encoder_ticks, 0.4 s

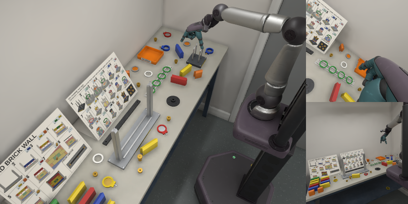R joints 27 2 8 101 16 42 -28, 509 -101 386, 0 0 -100, 100 0 0, 72, tips 15 -12 123, 15 105 124, 6 44 79, -10 40 71, -21 38 66. Torso joints 729. Base. Camera 110 1001 1258, 32 -56 -76, -86 -50 0
2352,2075,2139,3198,2232,2530,1735,72,15,-12,123,15,105,124,6,44,79,-10,40,71,-21,38,66,729,0,0,2048

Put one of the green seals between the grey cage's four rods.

2353,2077,2138,3197,2233,2529,1733,72,15,-12,123,16,106,124,6,44,75,-10,40,67,-21,39,60,729,9,-6,2048
